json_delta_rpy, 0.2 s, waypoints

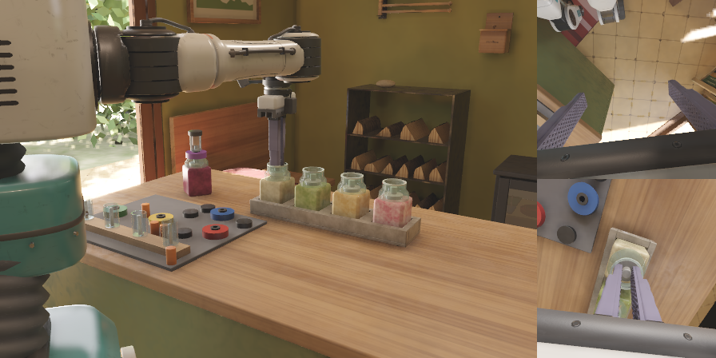R 477 -594 133, 0 0 -100, 73 -69 0, 14. L 316 197 289, 0 0 -100, 0 100 0, 128. Base. Camera -701 -144 439, 91 -33 -27, -34 -94 0

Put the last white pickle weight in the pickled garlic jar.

{"right": {"position": {"x": -0.1, "y": 0.0, "z": -2.3}, "rotation": {"roll": 0.0, "pitch": -0.5, "yaw": 0.5}, "grip": 0.08}, "left": {"position": {"x": 0.0, "y": 0.1, "z": 0.0}}}
